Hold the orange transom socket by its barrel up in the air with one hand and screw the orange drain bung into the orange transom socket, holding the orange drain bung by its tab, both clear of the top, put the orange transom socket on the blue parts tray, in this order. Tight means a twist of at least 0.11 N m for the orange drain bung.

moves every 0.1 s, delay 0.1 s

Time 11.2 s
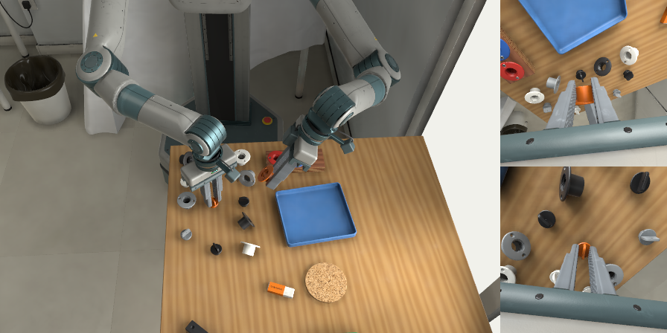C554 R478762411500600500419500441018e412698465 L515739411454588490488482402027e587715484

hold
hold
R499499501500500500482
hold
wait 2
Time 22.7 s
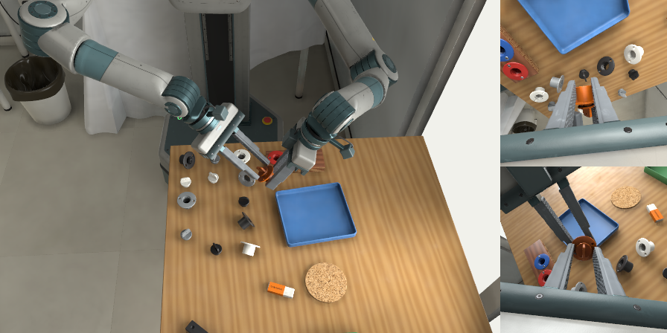C554 R510731413567571478454517413034e389665464 L515739411455589497482488402027e584713481

R499499501454451514500 L499499502501501499500
R499499501454451514500 L499498501501501499500
R499498501454451514500 L499498501501501500500
R499499502454451514500 L499498501501501500500
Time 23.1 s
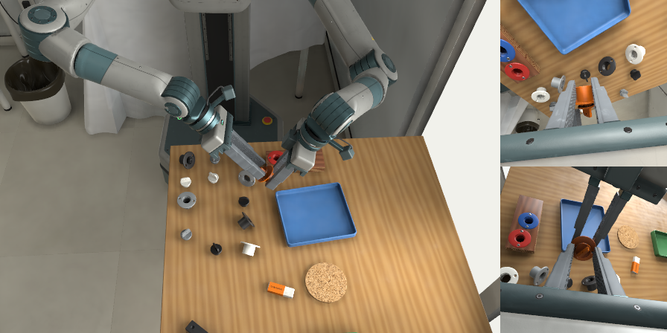C554 R510731413567571479513461409034e388668464 L515739411456590499481489402027e583712480

R499499502454451514500e501507500 L499499502501501500500
R499499502454451514500 L499499502501502499500
R499498501454451514500
R499499501454451514500 L499498501501501499500e499492495
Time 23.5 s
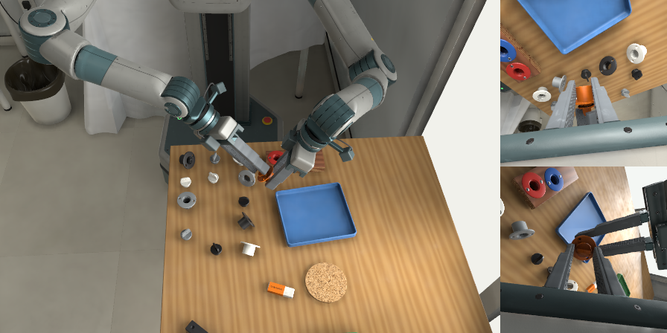C554 R510731413567571479558432455034e388670464 L515739411456590501479491403027e583712480

R499499501454451514500 L499499501502501500500e502490496
R499499501454451514500 Le502489496
R499499501454452514500 L500498501501501500500
R499499501455453514466 L500498501501501500500
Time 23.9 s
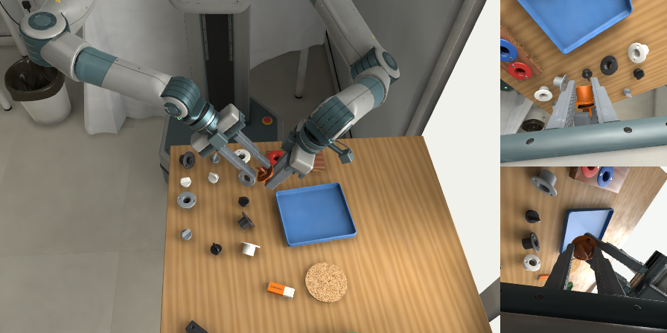C554 R510731413567572479574442534034e388671464 L515739411457590503478493403027e584710479

R499499502466465510500
R500499502481480505500
R499499501
R499499501500500500500
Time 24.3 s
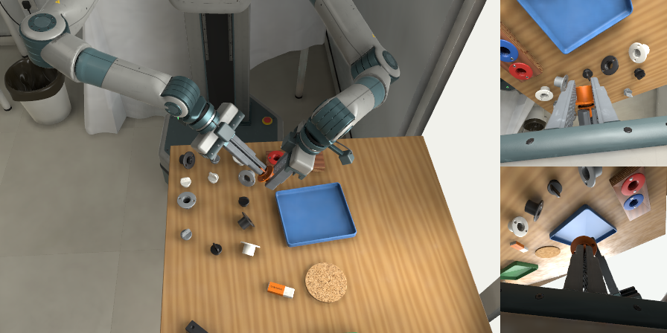C554 R510731413567571479556470577003e388673464 L515739411457590504477493403027e584709478

R499499501512514497500e503497499
R499499501528530492500 L499498501499500500500
R499499501540542488500 L499499501499499500500
R499499501545547486500
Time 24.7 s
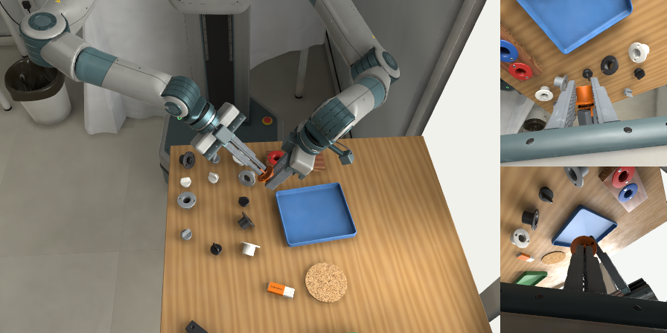C554 R510731413567571479568453556003e388672464 L515739411456590504477493403027e584709478

R499499501546548486500e503497499 L499499501498499500500
R500499501546549486500 L499499501498499500500
R500499502546549486500 L499498502498499500500
R500499502546549486500 L499499502498499500500
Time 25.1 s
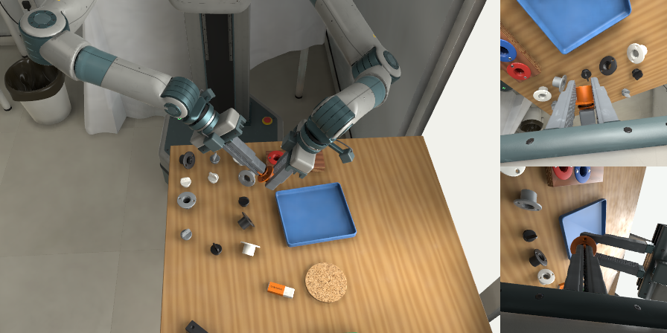C554 R510731413567571479565430470003e388670464 L515739411456590501479491403027e585709479

R499499501546549486500
R499499501546549486500 L499499501499499500500
R499499501546549486500e502496500 L499499501499499500500
R500499501546549485500 L499499501498499500500
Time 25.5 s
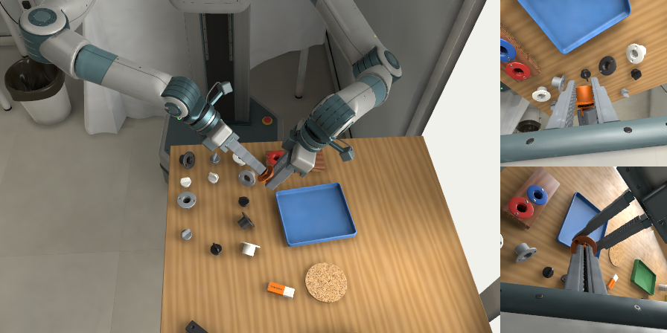C554 R510731413567571479524452416003e388669464 L515739411456590500480490402027e585710480

R500499501546549485500 L499499501498499500500
R500498501546549486500 L499498501498499500500
R499499501546548486500e505493499
R499499501546549486500 L499499502499499500500
